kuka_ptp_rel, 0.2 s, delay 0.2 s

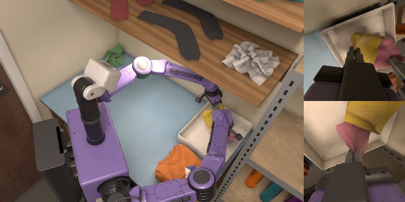R joints 102 14 75 68 -70 -80 -41, 667 -35 108, 40 4 -92, 79 50 37, 9. L joints 107 20 62 56 -41 -73 48, 699 132 108, 26 -21 -94, -5 -98 20, 9. Torso joints 641. Base. Camera 33 -549 1189, 25 59 -76, 94 -35 4

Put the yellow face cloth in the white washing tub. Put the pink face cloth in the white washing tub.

R: PTP_REL {A1 0.83, A2 1.50, A3 -0.77, A4 3.16, A5 1.17, A6 -1.23, A7 1.69}
R: GRIP(4.6)
L: PTP_REL {A1 1.30, A2 1.29, A3 -0.95, A4 4.69, A5 -1.08, A6 1.50, A7 2.52}
L: GRIP(5.2)
